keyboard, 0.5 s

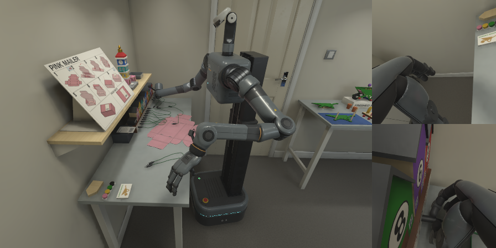R -323 717 1686, -46 89 6, 24 6 97, 0, tips 13 35 107, 25 56 111, 6 45 64, -14 42 57. L -16 569 513, 0 100 0, 80 0 60, 96, tips 17 13 122, 29 -106 123, 6 -107 125, -18 -107 121. Base. Camera 743, 0 51 86, 100 0 0

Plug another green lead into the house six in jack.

R> z9 thumb 3 -5 0 index 1 9 -2 middle 0 0 6 ring 0 -1 5
